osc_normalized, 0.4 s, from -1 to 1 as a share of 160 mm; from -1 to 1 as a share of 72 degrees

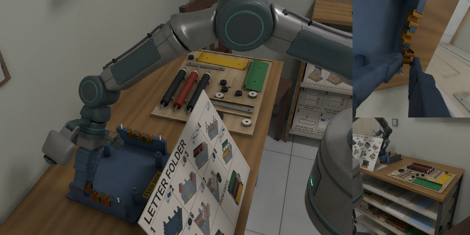R 735 310 100, 11 50 -86, -2 87 50, 18. Base. Camera 275 760 816, 29 -70 -65, -93 -36 -3

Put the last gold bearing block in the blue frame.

[-0.005, 0.026, -0.015, -0.024, 0.025, -0.001, 0.82, 0.000, 0.000, 0.000]
